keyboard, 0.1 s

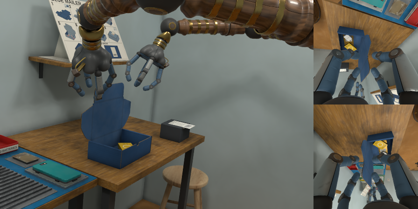R -57 227 1442, -39 88 -26, 12 -23 -97, 60, tips 0 -40 179, 39 0 179, 0 40 179, -40 0 179. L -202 227 1165, -1 88 47, -87 23 -44, 56, tips 0 38 178, 37 0 177, 0 -37 177, -37 0 177. Base. Camera 1309, 2 21 98, 99 -11 0

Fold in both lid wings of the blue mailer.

R> a7 f13 s4 L> a1 f14 w8 z3 thumb 0 3 1 index 5 0 3 middle 0 -5 3 ring -5 0 3
